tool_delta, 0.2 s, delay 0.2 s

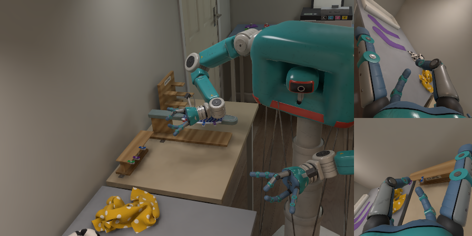R -112 792 1432, -98 14 -14, 12 98 14, 19, tips 0 -16 123, 96 0 109, 0 16 123, -93 0 112. L 188 743 870, -91 9 -41, -9 -100 -3, 18, tips 0 16 123, 95 0 110, 0 -16 123, -96 0 109. Base. Camera 988, -5 48 88, 99 10 0

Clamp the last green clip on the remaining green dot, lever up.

R437519582495527502500t500500500i501500500m500500500r496500497 L500500500500500500501t500500500i502500498m500500500r500500500 B500500500
